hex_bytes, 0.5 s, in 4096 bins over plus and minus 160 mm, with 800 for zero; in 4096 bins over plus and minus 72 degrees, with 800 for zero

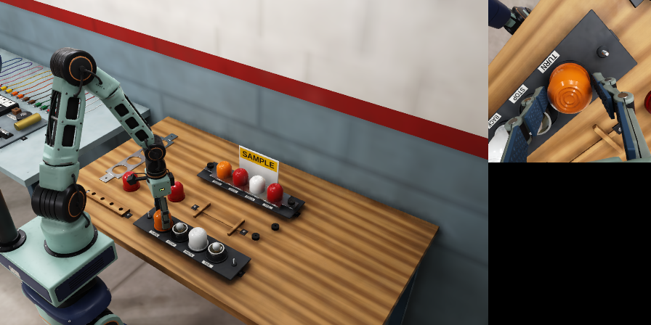R -287 1118 1221, -1 100 -1, -40 0 91, 70. Base. Camera 1190, 0 59 81, 100 1 0

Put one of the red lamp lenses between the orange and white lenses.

8599F54A680E7FD7FF684800800800
